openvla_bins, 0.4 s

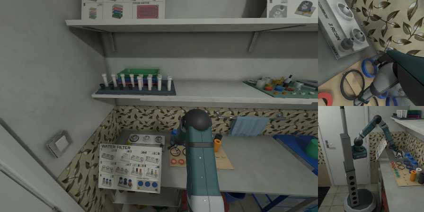R 137 344 910, 17 83 53, -21 -49 84, 67, tips 15 -9 124, 15 103 125, 7 43 74. Base. Camera 847, 0 -86 -50

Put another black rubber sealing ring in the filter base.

133 139 133 128 129 128 179 128 128 128 128 128 128 128 128 128 128 128 128
